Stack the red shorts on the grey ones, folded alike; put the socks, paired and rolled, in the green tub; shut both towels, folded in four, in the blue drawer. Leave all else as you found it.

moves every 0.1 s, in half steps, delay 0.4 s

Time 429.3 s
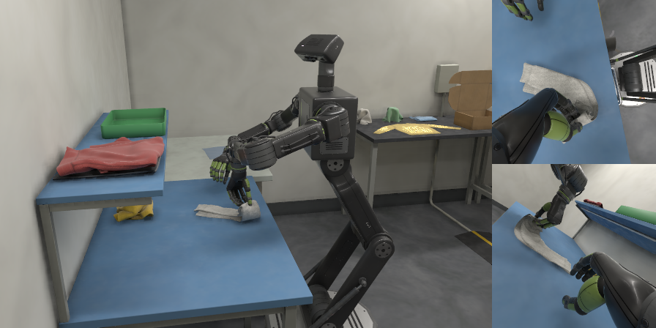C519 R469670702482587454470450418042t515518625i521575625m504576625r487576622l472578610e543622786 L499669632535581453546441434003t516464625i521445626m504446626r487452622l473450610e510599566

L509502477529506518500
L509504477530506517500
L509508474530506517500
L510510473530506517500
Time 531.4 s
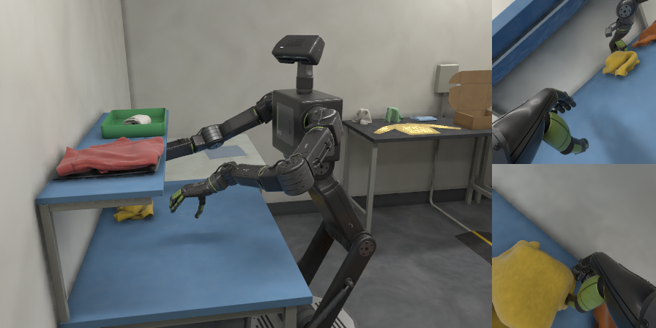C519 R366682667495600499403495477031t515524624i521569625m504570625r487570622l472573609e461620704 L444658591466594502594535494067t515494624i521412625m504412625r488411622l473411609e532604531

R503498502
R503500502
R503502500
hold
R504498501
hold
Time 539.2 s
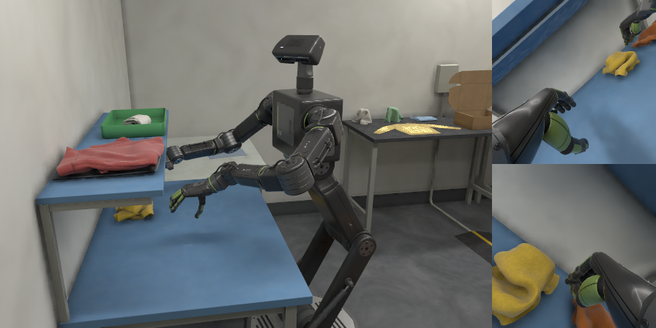C519 R377668676458590490412457479000t514546618i525553626m503548625r487551622l472553610e478634735 L444658592466594502594535494067t515494624i521412625m504412625r488411622l473411609e532604531

R489506492501500491500t502498502i499504498l500506500
R490508490503500490500t502496502i498506499m501505500r500507500l500507500
R490510490504500488500t502498501i498503498m501503500
R488510489504500488500t502496501i499504499m501505500r500505500l500505500
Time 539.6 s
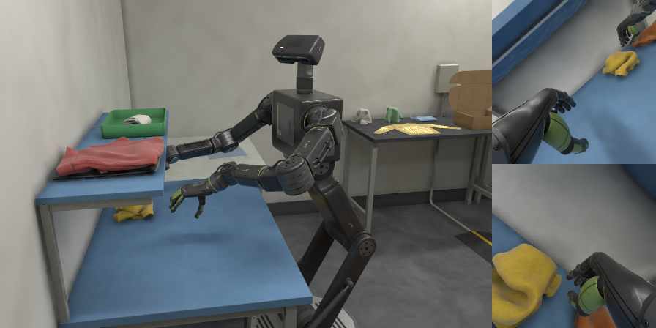C519 R374669674463592491410462478019t511528621i524563629m502561627r487560622l473562610e475633732 L444658591466594502594534494067t515494624i521412625m504412625r488411622l473411609e532604531

R488508489501500488500t501498501i499502499
R490510490501500488500t501496501i500505500m500505500r500505500l500505500
R489510492504500488500m500503500
R490510490504500488500t501496500i499504499m500504499r500505500l500505500
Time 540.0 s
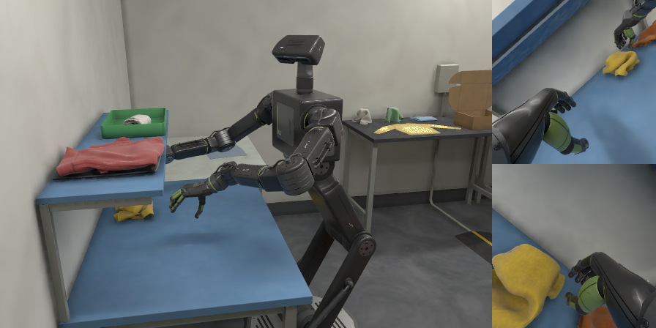C519 R372671672469595493408468478028t513525623i523569627m503567626r487567622l472569610e471630727 L444658591466594502594534494067t515494624i521412625m504412625r488411622l473411609e532604531

R493514490503502485500
R495518489504502484500t500496500i499504499m501505500r500504500l500504500
R495520489504500484500i500503500
R497518490503500485500
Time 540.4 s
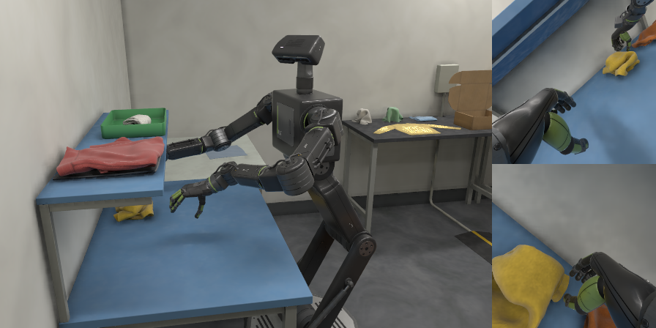C519 R369675670479598495405479477036t514521624i522573626m503572626r487573622l472575610e467627720 L444658591466594502594534494067t515494624i521412625m504412625r488411622l473411609e532604531

R502514494m500501500
R504510498
R505506504
hold
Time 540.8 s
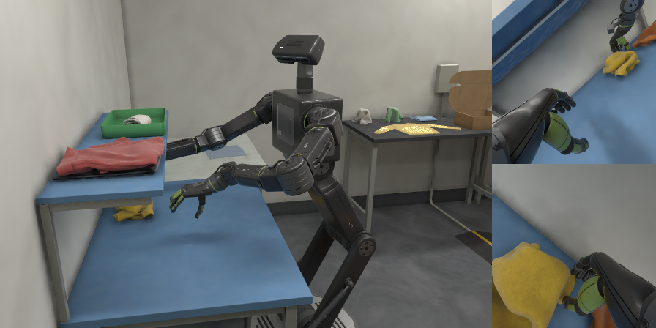C519 R367679667491600498403491477045t515517624i521577625m504577625r487577622l472579610e463623710 L444658591466594502594534494067t515494624i521412625m504412625r488411622l473411609e532604531

hold
hold
R502502501
R502508501t500501500i500499500r500496500l500496500
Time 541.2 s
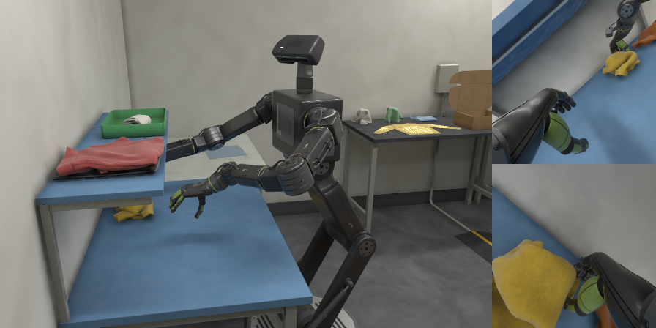C519 R367682666495600499403495477046t515516624i521578625m504578625r487578622l472580610e462622706 L444658591466594502594535494067t515494624i521412625m504412625r488411622l473411609e532604531

Rt501508500i500496500m500498500r500494500l500495500
R504500501t502518497i500491499m500495499
Rt503528493i500485497m500492498l500497500
Ri500487497m500492498r500497500l500496500
